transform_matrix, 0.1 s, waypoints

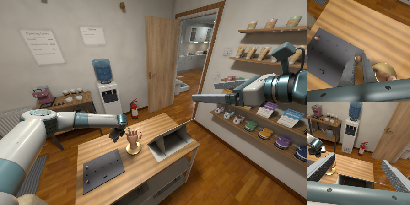R 525 -185 670, 76 50 -41, 59 -80 12, 128. L 660 332 184, 18 39 -90, 94 -35 4, 16. Base. Camera 146 5 841, 85 5 -52, 6 -100 0
right matrix: 0.269 0.590 0.761 0.525 0.334 -0.799 0.501 -0.185 0.904 0.119 -0.411 0.670; gripper: 0.128
left matrix: 0.301 0.936 0.181 0.660 0.853 -0.349 0.387 0.332 0.425 0.038 -0.904 0.184; gripper: 0.016
base: 0.000 0.000 0.000

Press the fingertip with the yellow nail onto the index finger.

right matrix: 0.267 0.590 0.762 0.525 0.334 -0.798 0.501 -0.184 0.904 0.120 -0.410 0.670
left matrix: -0.157 0.987 -0.037 0.656 0.890 0.158 0.427 0.321 0.427 0.035 -0.903 0.204; gripper: 0.000
